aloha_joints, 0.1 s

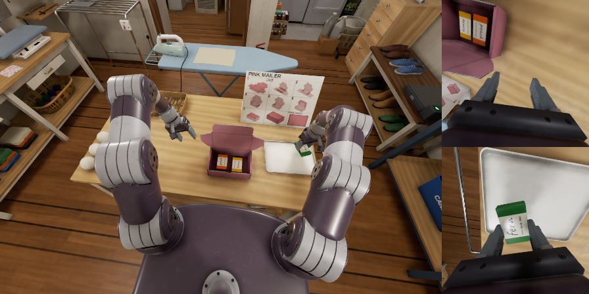R joints 19 65 10 62 3 39 -44, 563 -355 80, 6 2 -100, -37 93 -1, 51. L joints 16 35 32 79 28 39 -32, 491 240 153, 6 -29 -95, -11 95 -30, 65. Torso joints 827. Base. Camera 14 8 849, 53 7 -84, 13 -99 0
[0.274, 0.603, 0.562, 1.377, 0.490, 0.684, -0.554, 0.69, 0.335, 1.142, 0.174, 1.090, 0.059, 0.678, -0.762, 0.54, 0.827, 0.000, 0.000, 0.000]

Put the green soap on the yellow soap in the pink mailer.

[0.274, 0.604, 0.561, 1.375, 0.490, 0.684, -0.553, 0.69, 0.254, 0.938, 0.289, 1.341, 0.068, 0.527, -0.641, 0.48, 0.827, 0.000, 0.000, 0.000]
